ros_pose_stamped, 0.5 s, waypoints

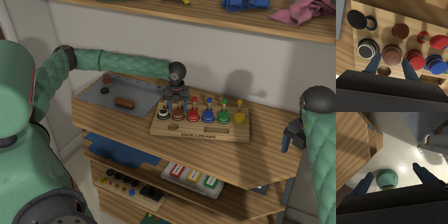R 752 -288 1080, 0 0 -100, 0 -100 0, 110. L 754 365 870, 0 0 -100, 73 -68 0, 58. Camera 101 -636 1773, 41 68 -61, 84 -54 -5
right_pose: {position: {x: 0.7521, y: -0.2885, z: 1.0795}, orientation: {x: 1.000, y: 0.000, z: -0.001, w: 0.001}}
right_gripper: {position: 0.1100}
left_pose: {position: {x: 0.7539, y: 0.3648, z: 0.8697}, orientation: {x: 0.917, y: 0.400, z: 0.002, w: 0.001}}
left_gripper: {position: 0.0581}

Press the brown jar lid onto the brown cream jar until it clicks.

right_pose: {position: {x: 0.7518, y: -0.2886, z: 1.0797}, orientation: {x: 1.000, y: 0.000, z: -0.001, w: 0.001}}
left_pose: {position: {x: 0.7544, y: 0.3641, z: 0.8756}, orientation: {x: 0.917, y: 0.400, z: 0.001, w: 0.001}}
left_gripper: {position: 0.0201}
